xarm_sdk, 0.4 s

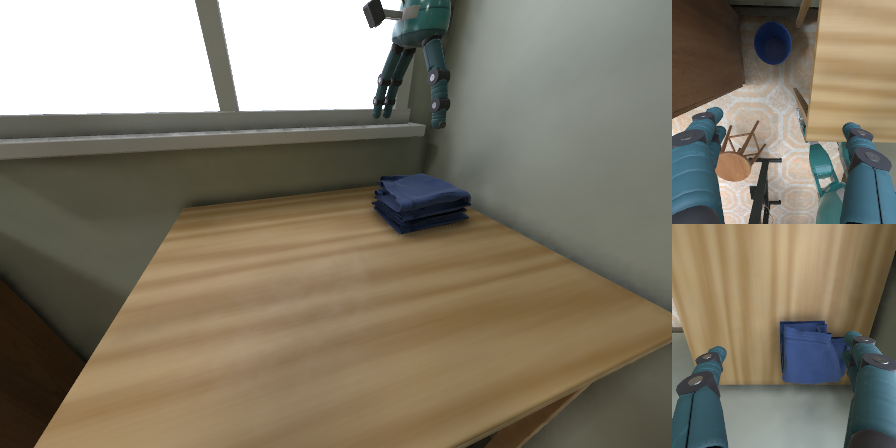R 493 -334 1008, 1 0 -100, 99 -12 1, 126, tips 0 -75 146, 12 74 147, -12 74 147. L 446 223 985, 1 -1 -100, -21 -98 0, 126, tips 0 75 145, 12 -74 146, -12 -74 147. Base. Head -28 30. Camera 187 -42 1033, 77 -41 -50, -47 -88 0
right.set_servo_cartesian([493.2, -334.2, 1008.2, 179.2, -0.4, 83.3])
right.set_gripper_position(850)
right.move_thumb(0.0, -74.6, 145.7)
right.move_index(11.5, 73.7, 146.7)
right.move_middle(-11.5, 73.6, 146.6)
left.set_servo_cartesian([446.2, 223.2, 985.2, 179.8, -0.4, -12.1])
left.set_gripper_position(850)
left.move_thumb(0.0, 75.5, 145.4)
left.move_index(11.5, -74.1, 146.5)
left.move_middle(-11.5, -74.2, 146.7)
base.move(0.0, 0.0, 0.0)
head.move(-27.9, 29.9)

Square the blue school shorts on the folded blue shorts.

finish()
